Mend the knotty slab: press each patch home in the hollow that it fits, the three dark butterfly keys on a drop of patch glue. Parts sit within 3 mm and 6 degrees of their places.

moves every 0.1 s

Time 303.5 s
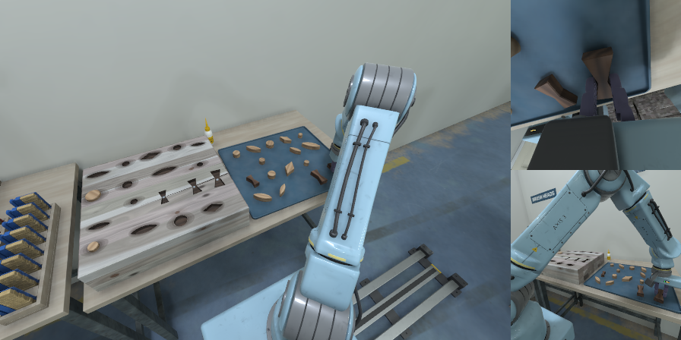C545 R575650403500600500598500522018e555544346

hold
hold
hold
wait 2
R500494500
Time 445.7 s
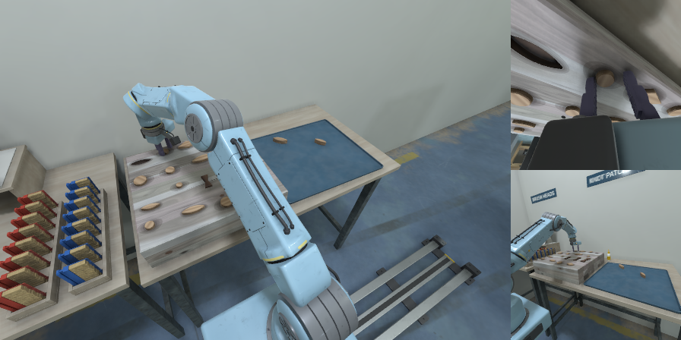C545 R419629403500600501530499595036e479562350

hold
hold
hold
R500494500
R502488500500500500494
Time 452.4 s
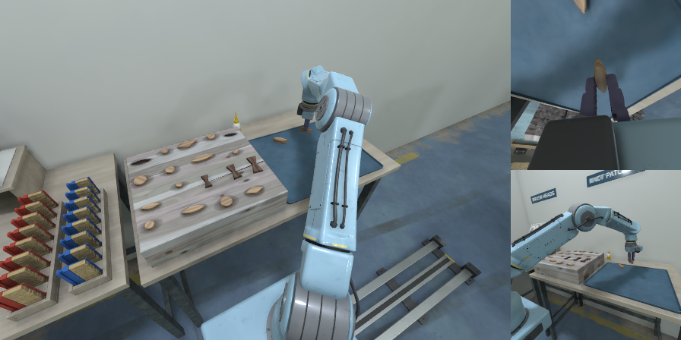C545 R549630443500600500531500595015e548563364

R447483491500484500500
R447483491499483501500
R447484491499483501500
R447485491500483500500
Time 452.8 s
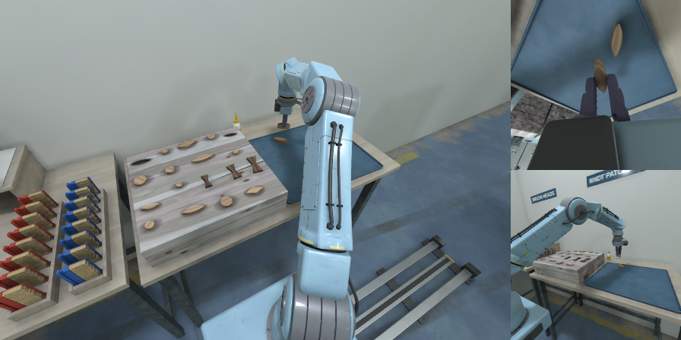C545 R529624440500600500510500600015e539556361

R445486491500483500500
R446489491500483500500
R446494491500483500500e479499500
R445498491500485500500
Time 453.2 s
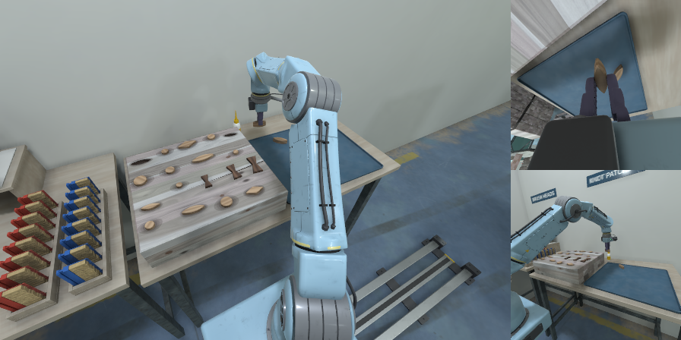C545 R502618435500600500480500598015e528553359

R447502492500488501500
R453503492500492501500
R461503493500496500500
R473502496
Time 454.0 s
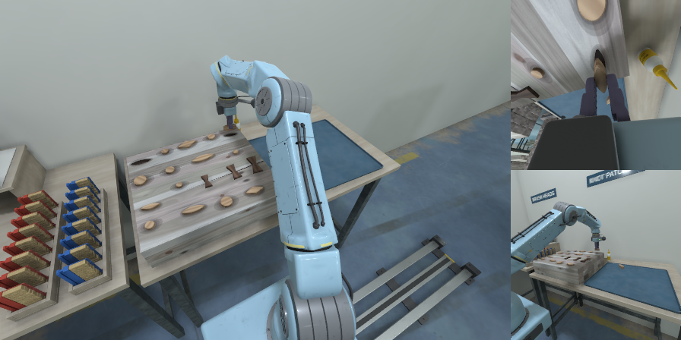C545 R477620431500600500468500595015e515556360

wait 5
R501500500
hold
hold
hold
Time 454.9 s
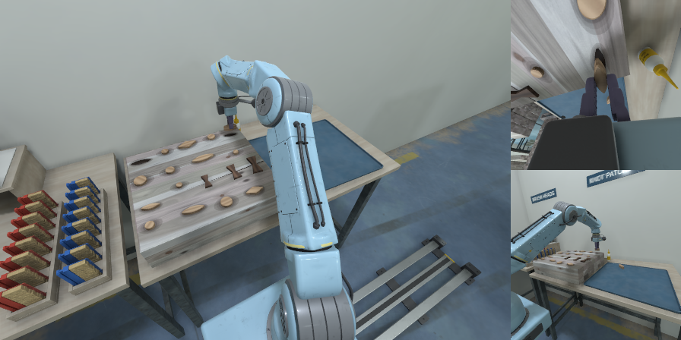C545 R478620431500600500468500595015e515556360

R500507501503499494500
R499513501505499489500
R498514500504499490500
R500511500502500495500
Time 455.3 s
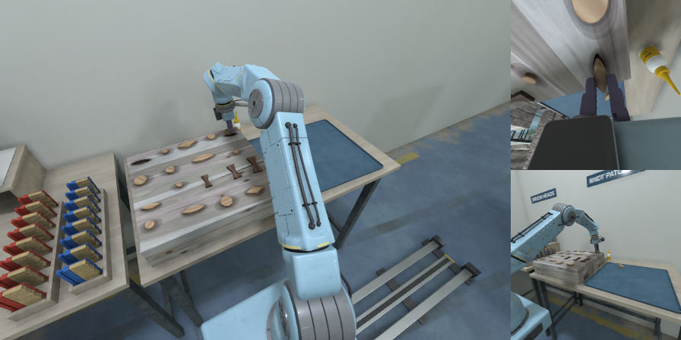C545 R478624431512599505466499594015e511556360

R500508500501500498500
R499506500
R499503499
R498502499499500502500
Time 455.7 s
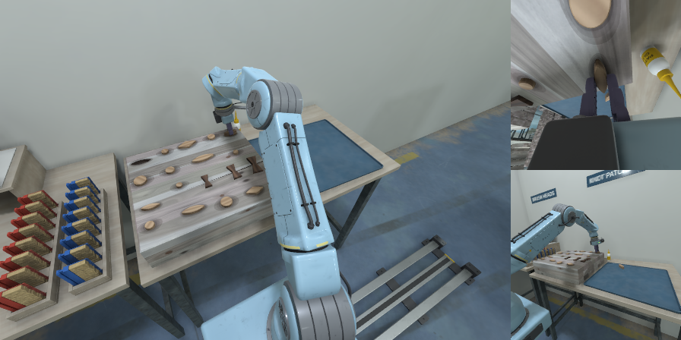C545 R477626431513599505467499594015e510557360

R499502500498500507500
R501504501496500511500
R501508500497500509500
R501510500499500505500
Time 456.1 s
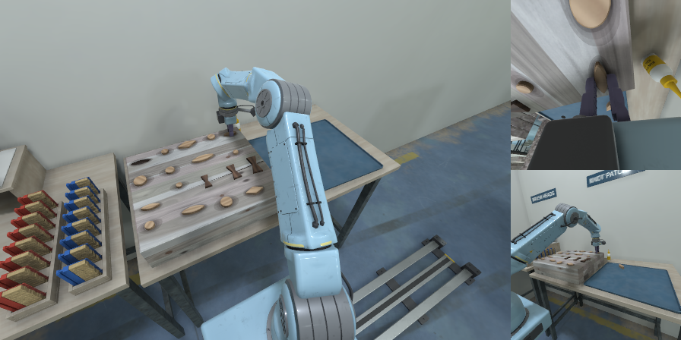C545 R477628431501600501467499594015e515558362

R500506500
R500504500
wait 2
R500502500
R500501500499500499513
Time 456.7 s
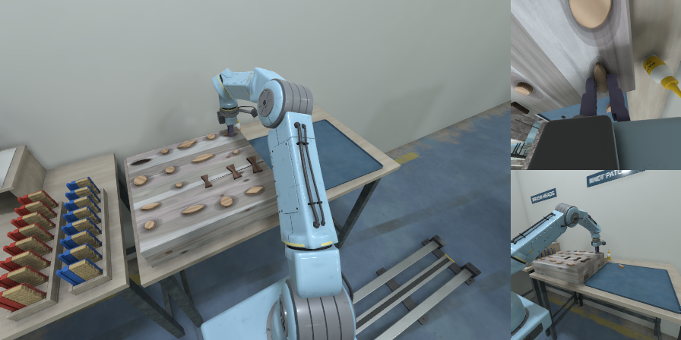C545 R477629431499600502467498594015e516558362

hold
hold
R500499501
hold
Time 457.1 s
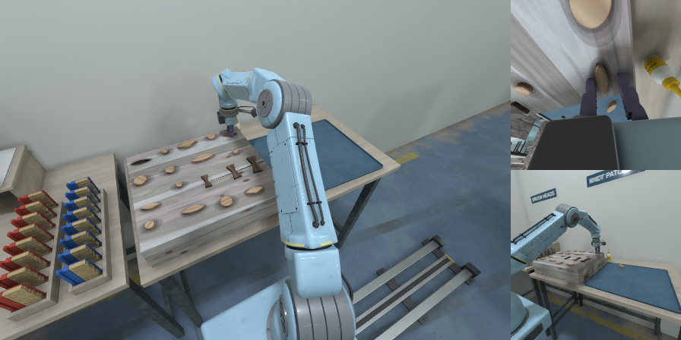C545 R477629431500600501467500594028e516558362

R501499499
R501499498
R501499498
R500500499
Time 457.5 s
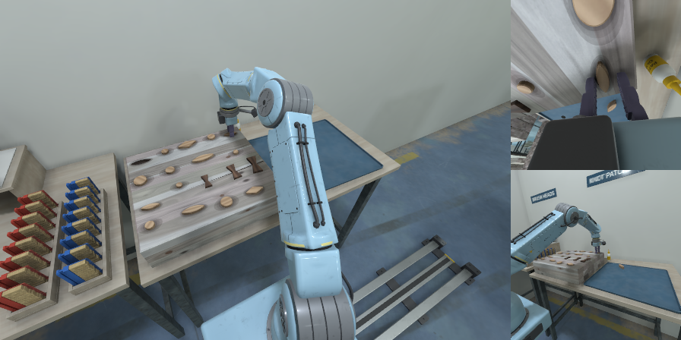C545 R478629430500600501467499594028e516557361

hold
hold
R500494500
R502487501500500500506
R511483503500501500500
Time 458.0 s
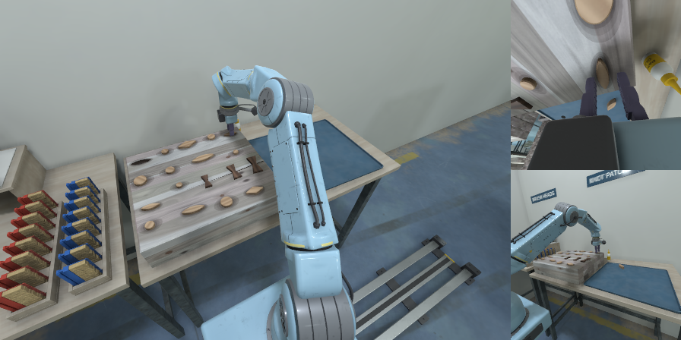C545 R478626430500600501467499594030e516556361

R522485507500503500500
R534489512500508500500
R543495515500514500500
R546504516499517500500
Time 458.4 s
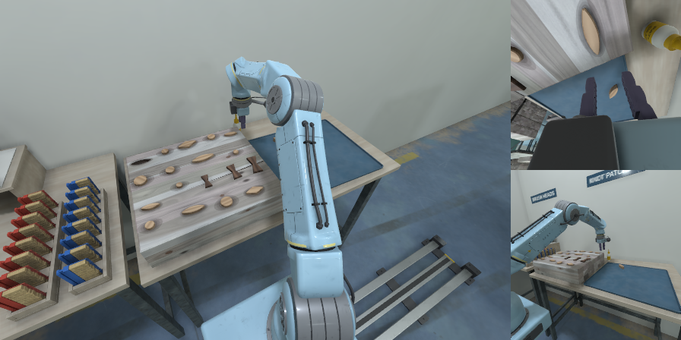C545 R492621435500600501478499598034e522556361

R544511515499518501500
R542517515500519500500
R541522514500519500500e519515510
R538526514500518500500e519518511
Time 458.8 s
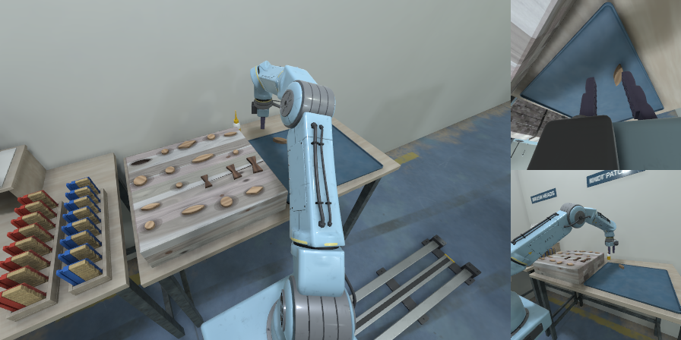C545 R510628442500600500506500600034e530561365

R537528514500517500500
R532526511500512500500
R527522509500507500500
R520515507
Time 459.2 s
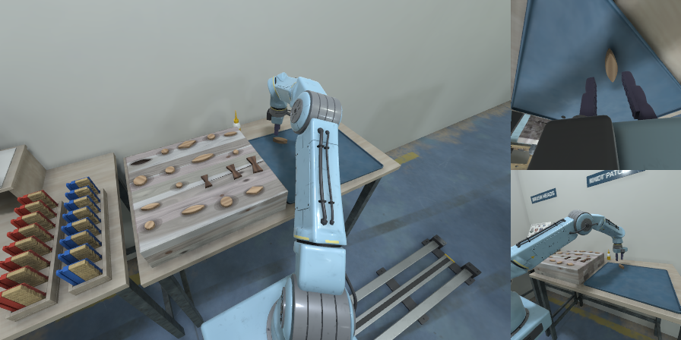C545 R524639447500600500525500597034e536568369

R513509504
R505504502
hold
hold
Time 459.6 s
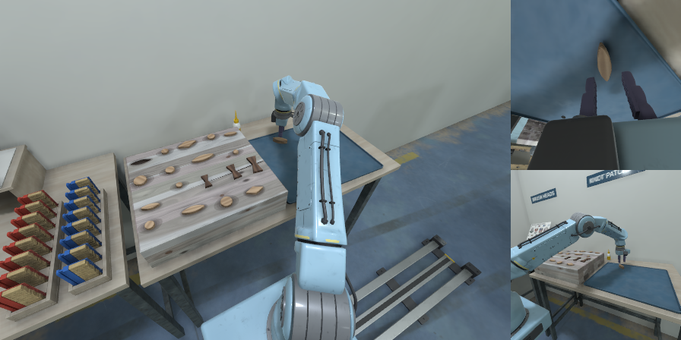C545 R527642448500600500525500597034e538571370

hold
R500507500
R500514501
R501517501
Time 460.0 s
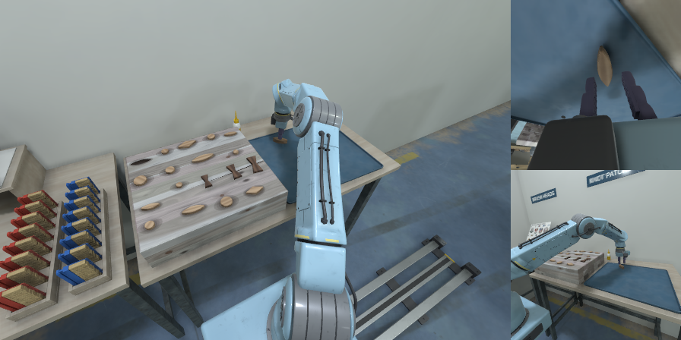C545 R527645448500600500525500597034e538572370

R500514500
R500510500
R500507501
R501504502
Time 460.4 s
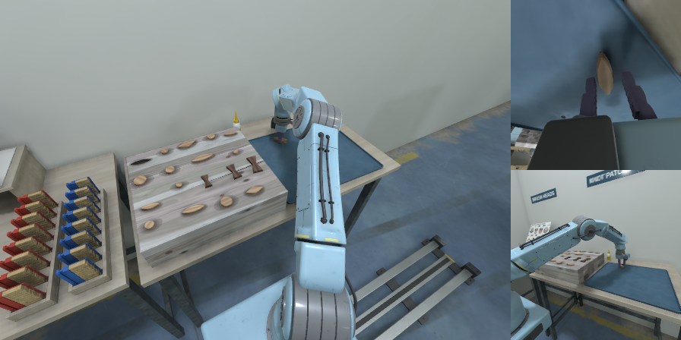C545 R528650448500600500525500597034e538574371

R501501502
R500499502
hold
R500500500
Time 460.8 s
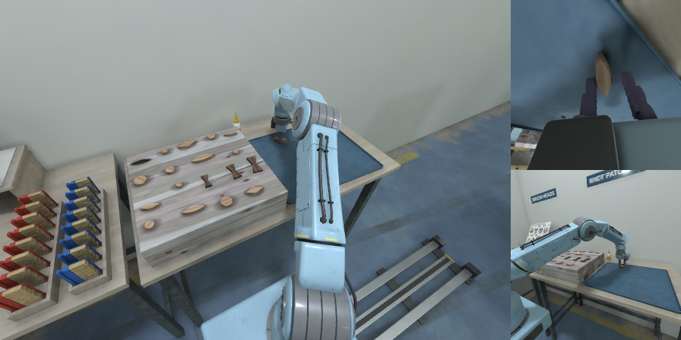C545 R528650449500600500525500597034e538575372

R500500499500500500466
R500500500
hold
hold
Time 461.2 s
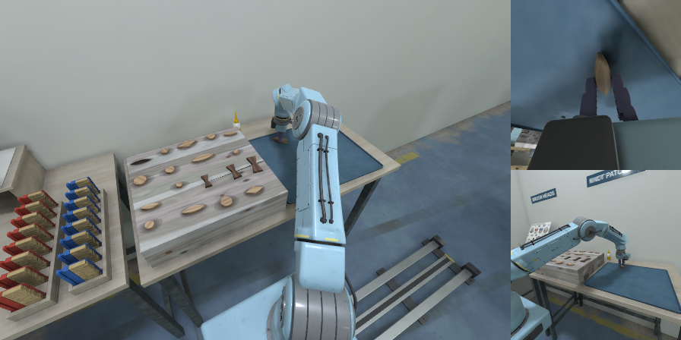C545 R528650449500600500525500597021e538575372

hold
hold
hold
hold
R500494500
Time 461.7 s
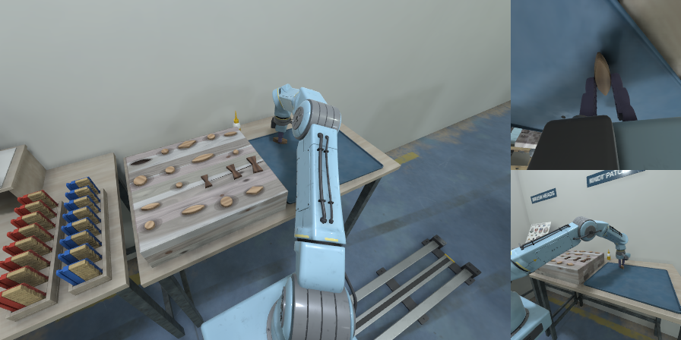C545 R528649449500600500525500597020e538575372

R499486499
R496473498
R491464496
R481459492500499500500
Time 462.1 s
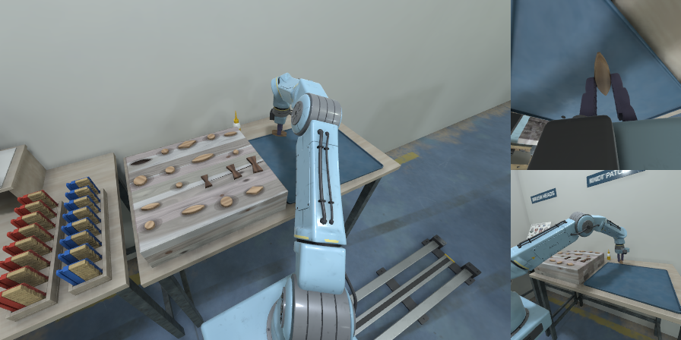C545 R525637448500600500525500597020e537570370

R470460487500497500500
R463464483499495500500
R460468481499494500500
R457474480500492500500
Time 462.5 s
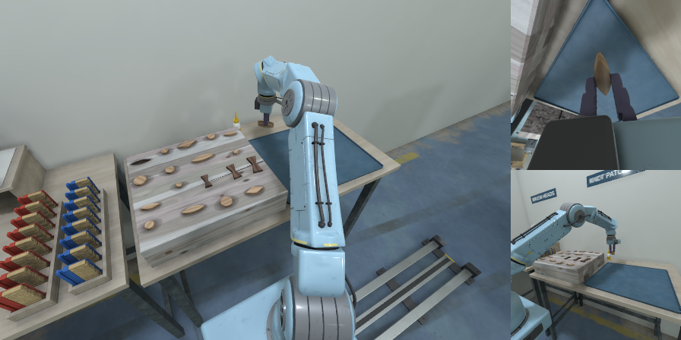C545 R509622440500600500518500598020e529559363

R455480479500491500500
R453489478500491500500
R450495477500491500500e483489491
R450499477499491500500
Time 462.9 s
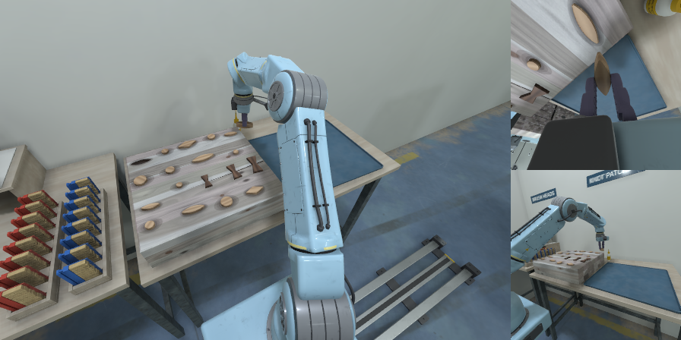C545 R488617430500600500504500600020e521552358

R450501477499490500500
R450501477500491500500
R450501477500491500500
R451501477500491500500
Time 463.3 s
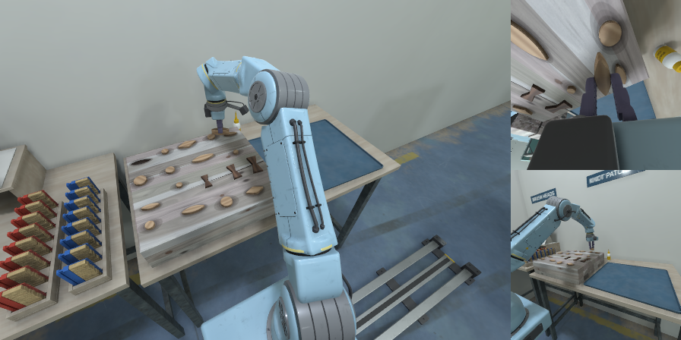C545 R469618421500600499492501600020e512550355

R450501477500491501500
R450501477500491501500
R450501477500490500500
R450501477500490500500
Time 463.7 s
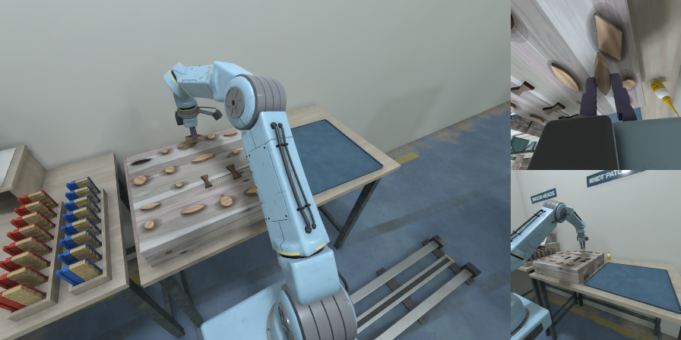C545 R445618410500600500475500597020e501551352

R450501477500491500500
R450502478500492500500
R451502477500492500500
R451502477500493500500
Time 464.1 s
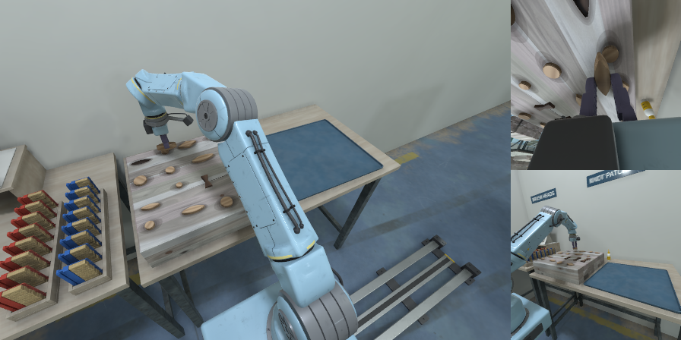C545 R423619400500600499463501593020e487556350

R453501478500495501500
R458501481
R467501485500499500500
R476501489
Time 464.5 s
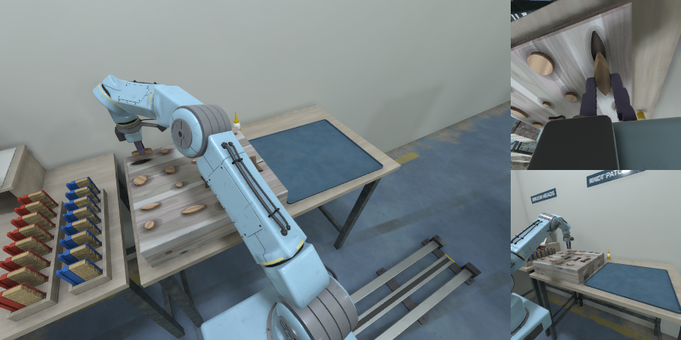C545 R408619393500600499460500592020e474563346

R486501493
R494500497
R498500499
hold
hold
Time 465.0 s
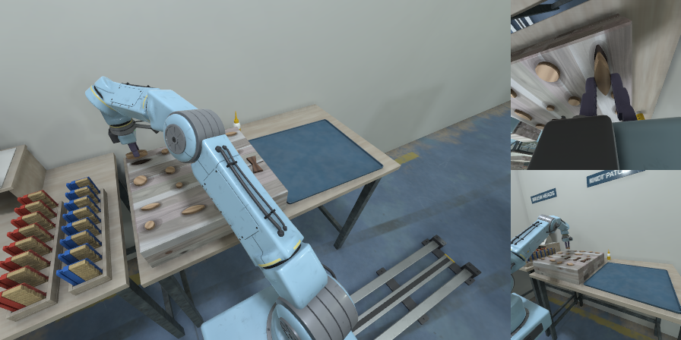C545 R404619391500600499460501592020e470565345

R500507501499498505500e513497508
R500513501498497510500
R501513501498498509500
R500510499499499505500
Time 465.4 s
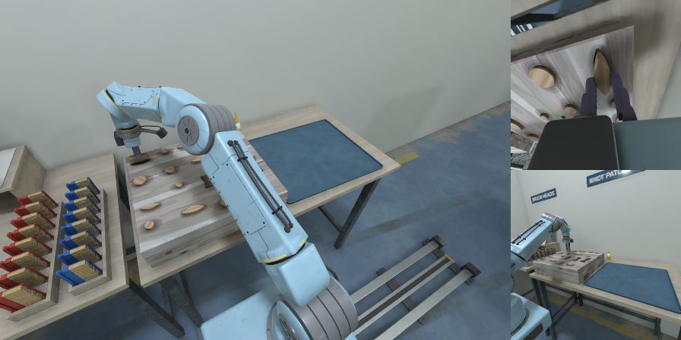C545 R404624391490599497457498590020e476563349

R500507500
R501504501
R502503500
R502502501501500498500
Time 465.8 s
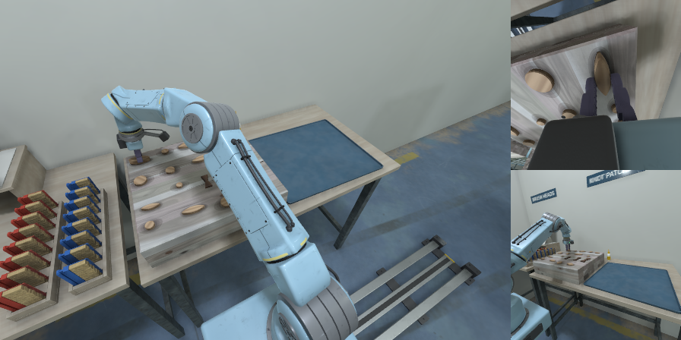C545 R404626391489599497457498590020e478563350

R501502501503500495500
R500504500504500492500
R500508500503500493500
R499511500
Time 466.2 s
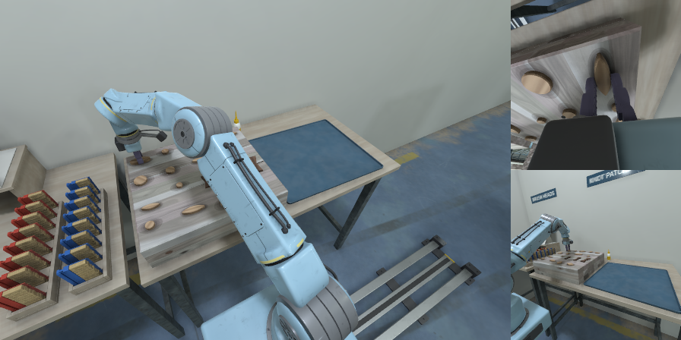C545 R404628391497600501457498590020e473565347

R500508500
R500504500500500499500
hold
hold
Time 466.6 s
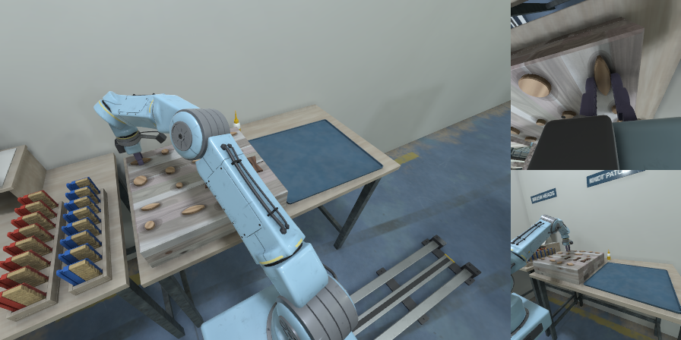C545 R404629391498600501457498590020e472566347

R500502500
R500500500500500500513
hold
hold
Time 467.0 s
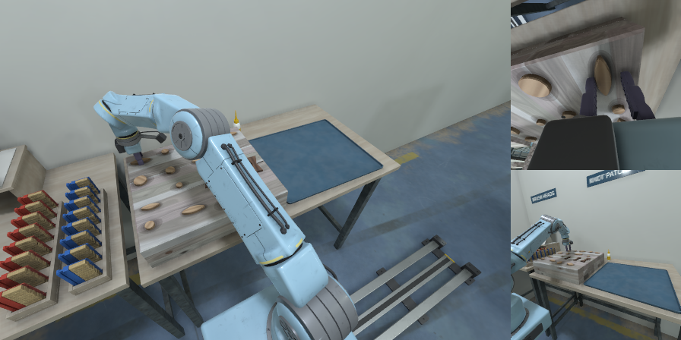C545 R404629391498600501457498590033e472565347

hold
hold
R501499499
R501499498
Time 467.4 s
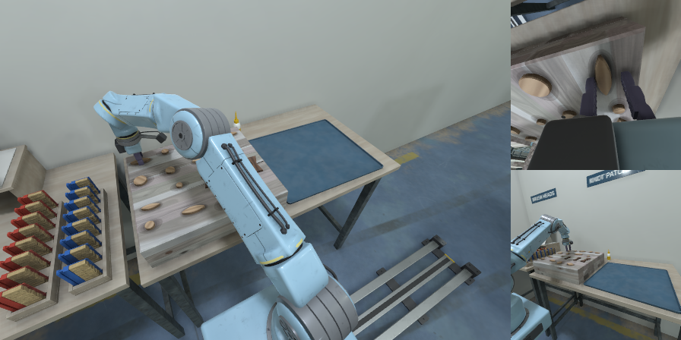C545 R404629391499600501457498590033e473565347

R501499498
hold
hold
R500494500
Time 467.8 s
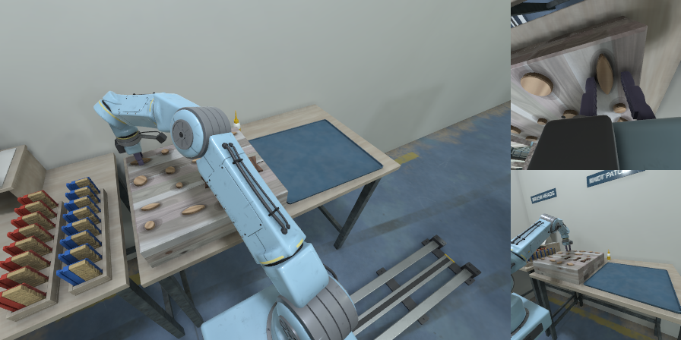C545 R404628390499600501457498590033e473564347

R500486500500500500539
R504475500
R510468500
R523467502
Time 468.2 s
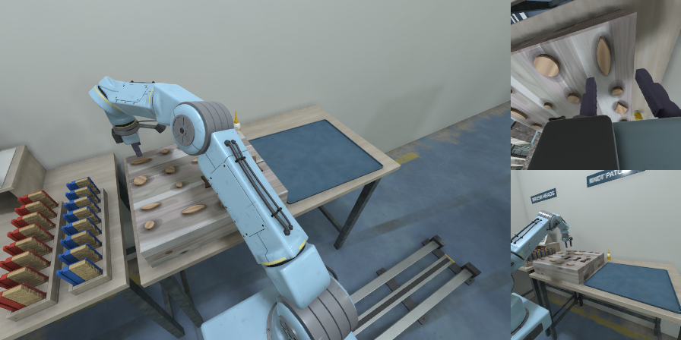C545 R408617390498600502457498590059e475560345

R534473503
R544480504499501499500
R550486504
R554491504499501500500
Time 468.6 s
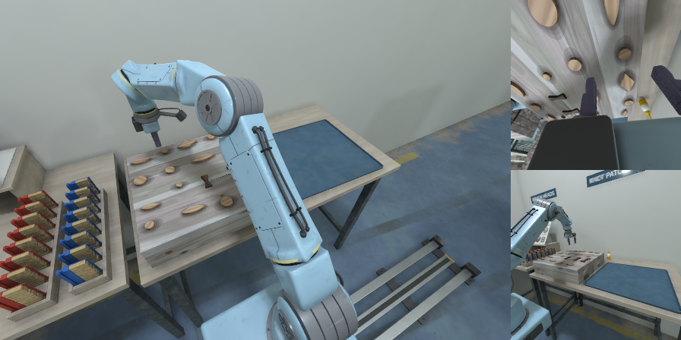C545 R427609392499600501458499591072e489548343

R555493504500501500500
R555494504
R554495504499501499500e538481492
R554495504
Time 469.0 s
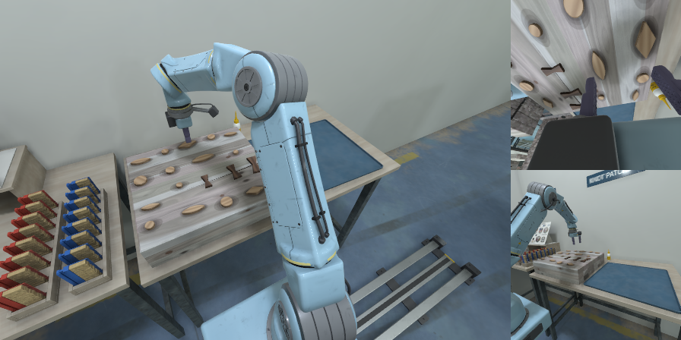C545 R451607394499600500459499591072e507537340

R554495505
R554494504500501500500
R555494505
R555494504
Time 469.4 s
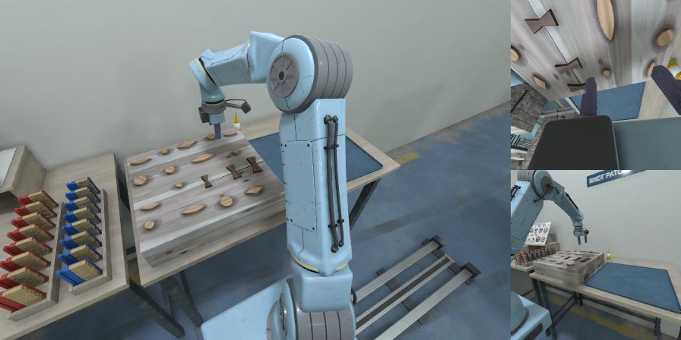C545 R475604396499600500460499592072e520531334

R553495504499501499500
R546496504
R537497503
R526497501
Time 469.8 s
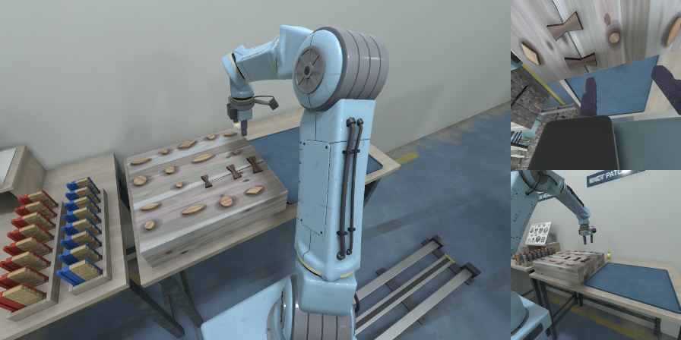C545 R493603397500600499461501592072e529527329

R515498501
R507500501
hold
hold
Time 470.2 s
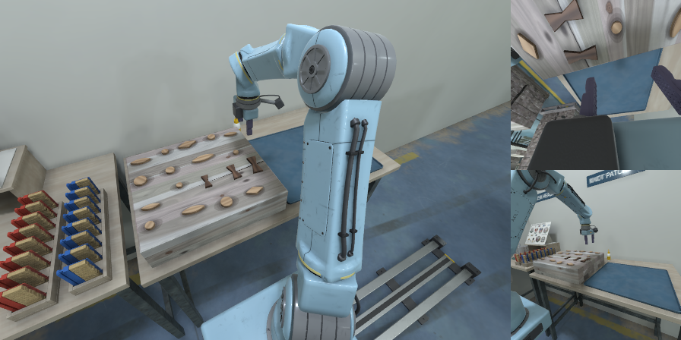C545 R496602397500600499461501592072e530527328

hold
hold
hold
hold
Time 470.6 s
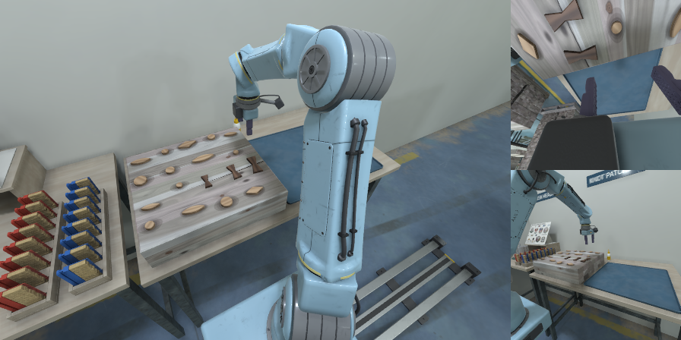C545 R496603397500600499461501592072e530527328

hold
hold
hold
hold
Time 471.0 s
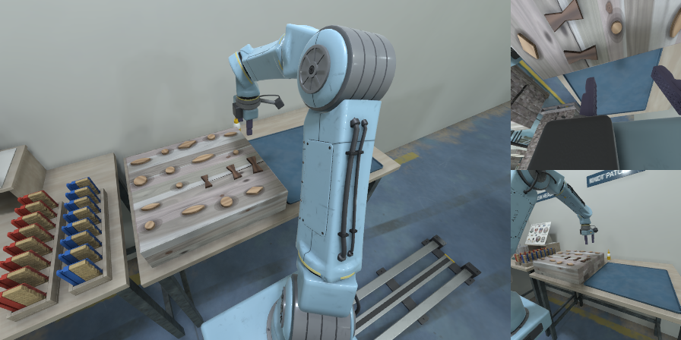C545 R496603397500600499461501592072e530527328

done
